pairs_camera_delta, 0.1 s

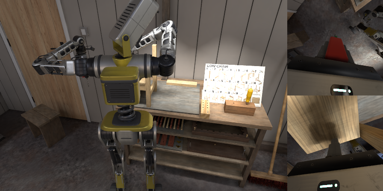R -68 -131 1365, 12 85 51, 93 8 -35, 0. L -421 -189 1360, 5 85 53, 45 45 -77, 42. Base. Camera 1620, -4 -85 -53

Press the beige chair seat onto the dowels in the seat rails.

R: position x=+0 y=+9 z=+4 rotation rx=-0.2 ry=+0.0 rz=+0.0 | L: position x=+0 y=-1 z=+0 grip=-10
